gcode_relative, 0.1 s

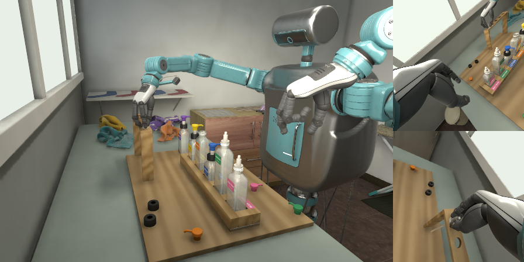R 638 -118 224, 0 0 -100, 70 71 1, 9, tips 15 33 125, 24 55 127, 6 59 125. L 386 347 312, -6 -20 -98, -95 30 0, 25, tips 15 -19 124, 15 -74 125, 7 -44 74. Base. Camera 749 745 447, -32 -90 -28, -94 33 2

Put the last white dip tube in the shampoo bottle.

T1 G91 G1 X0.0 Y0.0 Z0.0 A0.0 B0.0 C0.0 S0.0
T1 M100 (thumb) -0.1 3.5 -0.9
T1 M100 (index) -0.2 1.5 -0.7
T1 M100 (middle) 0.0 -2.2 -0.5
T2 G91 G1 X0.0 Y0.0 Z0.0 A0.0 B0.0 C0.0 S25.1
